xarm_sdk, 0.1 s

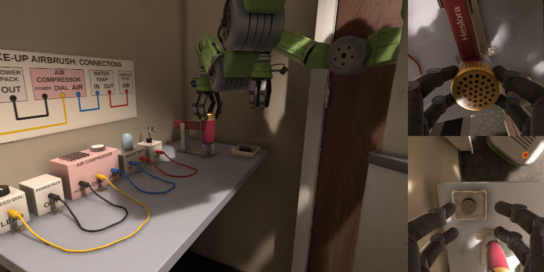R 462 -119 1011, 0 0 -100, -57 82 0, 46, tips 18 -32 146, 18 31 146, -18 31 146, -18 -31 146. L 590 35 962, 0 0 -100, 30 -95 0, 39, tips 20 27 145, 18 -28 146, -18 -28 145, -18 28 146. Base. Camera -239 494 1107, 86 -46 -23, -47 -88 0
right.set_servo_cartesian([462.3, -118.6, 1010.6, 179.9, 0.1, -145.4])
right.set_gripper_position(312)
right.move_thumb(18.0, -31.5, 146.4)
right.move_index(18.4, 30.8, 146.3)
right.move_middle(-18.4, 31.2, 146.5)
right.move_ring(-18.4, -31.5, 146.5)
left.set_servo_cartesian([590.3, 35.4, 962.4, 180.0, 0.0, 17.4])
left.set_gripper_position(265)
left.move_thumb(20.0, 26.9, 145.4)
left.move_index(18.4, -28.4, 145.7)
left.move_middle(-18.4, -27.7, 145.5)
left.move_ring(-18.4, 28.1, 145.6)
base.move(0.0, 0.0, 0.0)

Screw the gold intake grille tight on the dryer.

right.set_servo_cartesian([462.9, -118.5, 1010.3, 179.9, 0.0, -145.4])
right.set_gripper_position(311)
right.move_thumb(18.5, -31.8, 146.4)
right.move_index(18.4, 31.1, 146.3)
right.move_middle(-18.4, 30.9, 146.5)
right.move_ring(-18.4, -31.2, 146.4)
left.set_servo_cartesian([591.5, 35.3, 962.6, 179.9, 0.0, 15.9])
left.set_gripper_position(182)
left.move_thumb(20.0, 27.9, 145.4)
left.move_index(18.4, -29.3, 145.7)
left.move_middle(-18.4, -28.7, 145.5)
left.move_ring(-18.4, 29.1, 145.6)
base.move(0.0, -0.1, 0.0)
